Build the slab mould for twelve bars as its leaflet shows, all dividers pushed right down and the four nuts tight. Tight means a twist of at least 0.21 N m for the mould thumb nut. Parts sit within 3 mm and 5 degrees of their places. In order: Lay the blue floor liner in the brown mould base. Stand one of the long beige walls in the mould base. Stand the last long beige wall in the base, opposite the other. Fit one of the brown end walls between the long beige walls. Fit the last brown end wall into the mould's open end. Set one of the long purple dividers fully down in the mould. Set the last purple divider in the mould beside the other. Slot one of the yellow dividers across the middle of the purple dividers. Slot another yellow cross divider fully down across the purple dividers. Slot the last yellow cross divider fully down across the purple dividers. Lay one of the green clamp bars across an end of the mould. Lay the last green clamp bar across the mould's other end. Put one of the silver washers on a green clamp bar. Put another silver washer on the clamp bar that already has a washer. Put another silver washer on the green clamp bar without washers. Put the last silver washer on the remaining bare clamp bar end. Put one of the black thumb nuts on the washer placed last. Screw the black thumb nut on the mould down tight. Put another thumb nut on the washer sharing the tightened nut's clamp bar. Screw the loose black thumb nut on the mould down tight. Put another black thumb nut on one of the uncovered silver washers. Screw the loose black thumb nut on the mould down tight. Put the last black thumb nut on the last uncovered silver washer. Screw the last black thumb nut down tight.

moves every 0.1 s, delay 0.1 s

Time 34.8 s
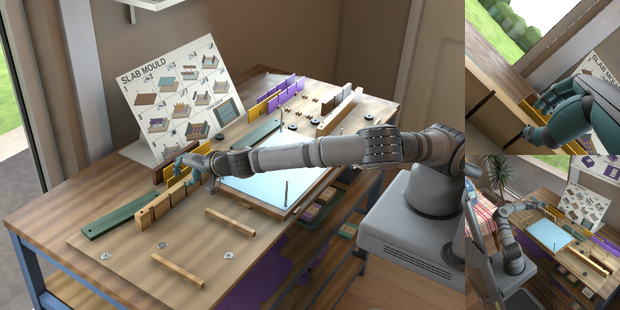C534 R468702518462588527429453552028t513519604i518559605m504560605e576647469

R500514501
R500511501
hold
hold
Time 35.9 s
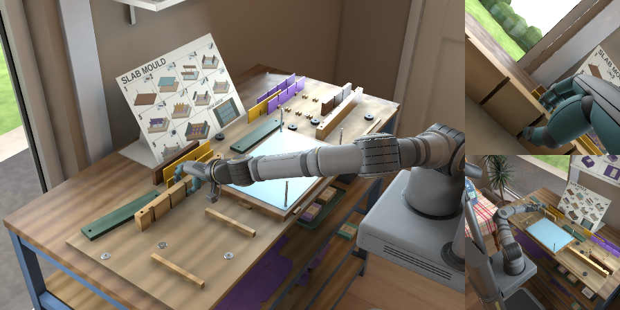C534 R468707518462588527428453552024t513521604i518558605m504558605e575650468

Rt500504500i500501500m500495500
Rt500501500i500498500m500499500
Rt500505499i500495499m500499499
Rt501510497i500492498m500497498
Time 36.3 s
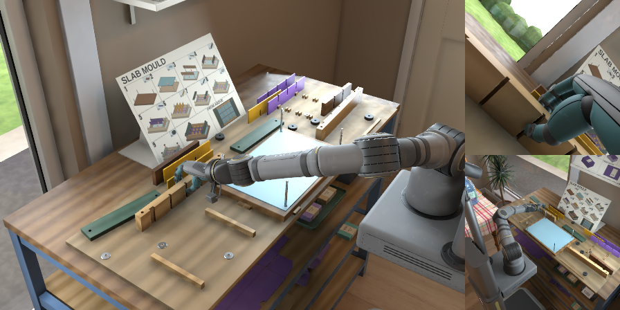C534 R468707518462588527428453552020t513523605i518555606m504556606e575650468

Rt501512496i500492497m500496498
Rt501512497i499492498m500495499
hold
R501499500
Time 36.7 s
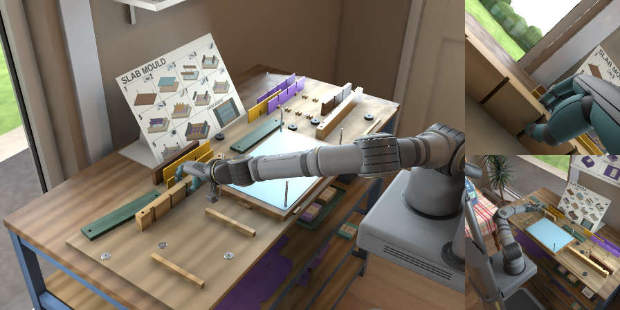C534 R468707518462588527428453552017t513524604i517554605m504554605e575650468

R503500499
R505500498
R507500496
R507499496
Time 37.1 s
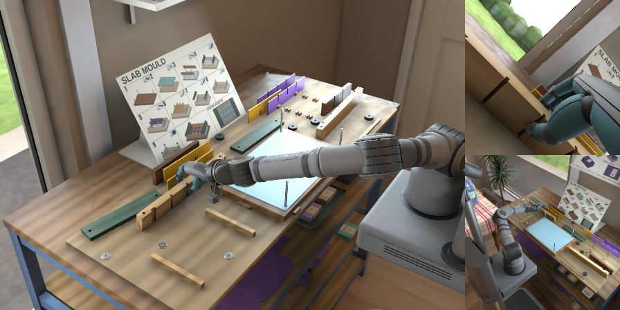C534 R470707517462588527428453552016t513525604i517554605m504554605e576650466

R507499496
R506499497
hold
hold
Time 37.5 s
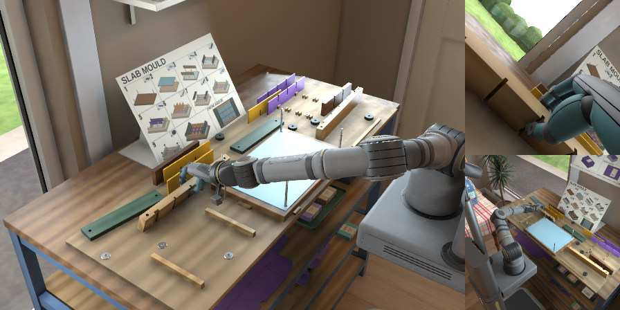C534 R472707516462588527428453552016t513525604i517554605m504554605e578650464

hold
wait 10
R501498500
R501495500
R500491500
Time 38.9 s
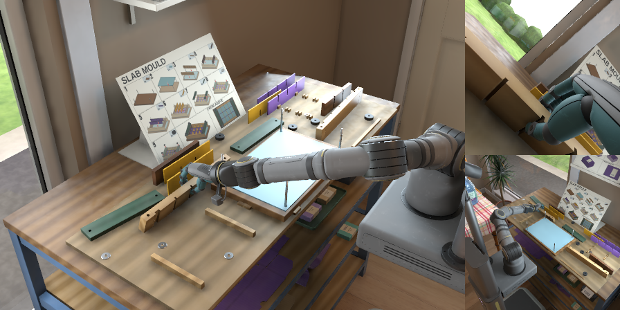C534 R472707515462588527428453552016t513525604i517553605m504554605e578649464

R500486501
R500476501
R501466502
R504457505
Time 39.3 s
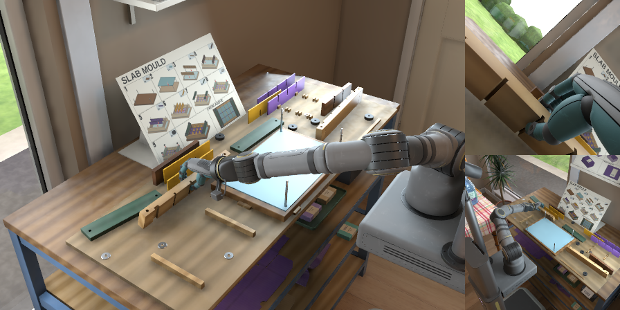C534 R472702515462588527428453552016t513525604i517553605m504554605e578647465

R509454510499500498500
R518459519498500496500
R526465528496500494500
R535474538495500493500
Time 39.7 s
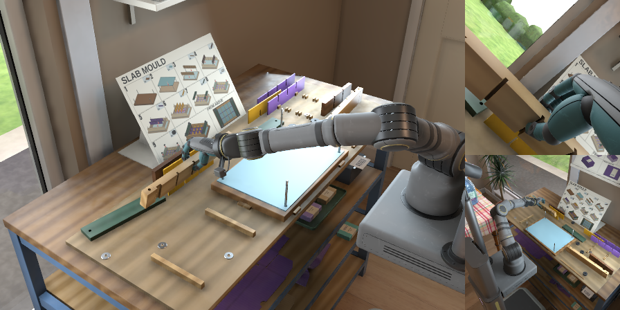C534 R475688519464590526427456553016t513525604i517553605m504554605e582635470

R541480545493500491500
R546484549493500490500
R547485550493500490500
R547485550493499490500
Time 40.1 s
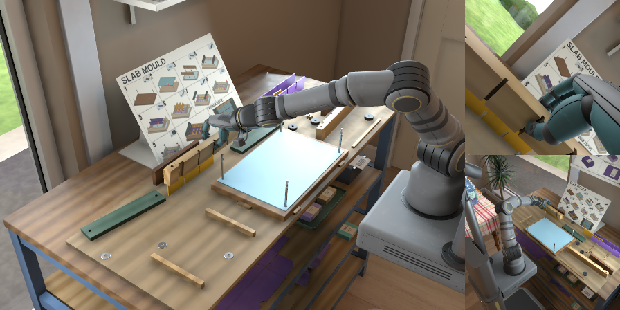C534 R489682533473594519424467555016t513525604i517553605m504554605e590619484

R547485550493499490500
R547485549493499490500
R545486547493500491500
R539491541494500492500
